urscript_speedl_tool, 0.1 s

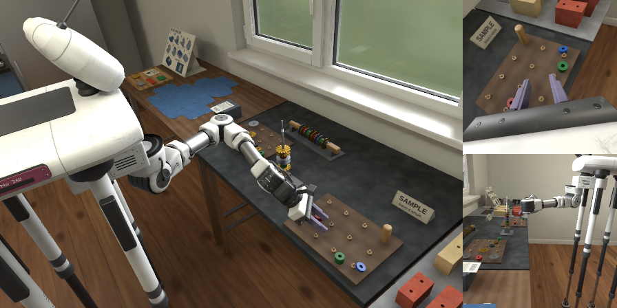R 186 799 694, 67 71 -20, -29 1 -96, 38. Base. Camera 902, -7 58 81, 99 13 0

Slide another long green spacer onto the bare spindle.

speedl(in_tool([0.038, 0.137, 0.145, -0.32, 0.00, 0.30]), a=5)
rq_move(168)
set_base([0.000, 0.000, 0.00])
